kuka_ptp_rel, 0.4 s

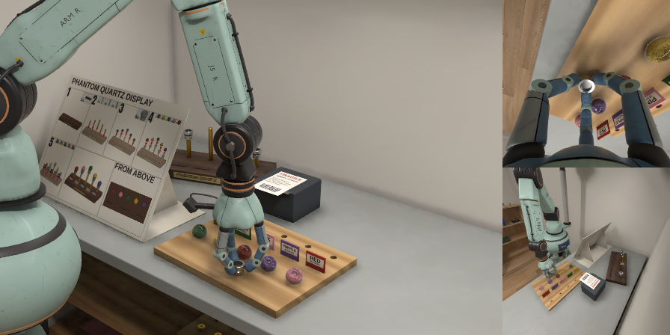R joints 47 38 122 20 16 -67, 249 -304 39, 0 0 -100, 100 0 0, 26, tips 0 -20 147, 19 11 147, -18 10 147. Torso joints 282. Base. Camera -584 -999 683, 72 58 -38, 63 -78 1

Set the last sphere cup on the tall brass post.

PTP_REL {A1 -0.06, A2 -0.47, A3 0.10, A4 -0.44, A5 0.34, A6 0.52}
GRIP(6.6)
SET_thumb({thumb_x 0.0, thumb_y 11.8, thumb_z -5.2})
SET_index({index_x -12.3, index_y -6.6, index_z -7.4})
SET_middle({middle_x 14.8, middle_y -8.1, middle_z -8.2})
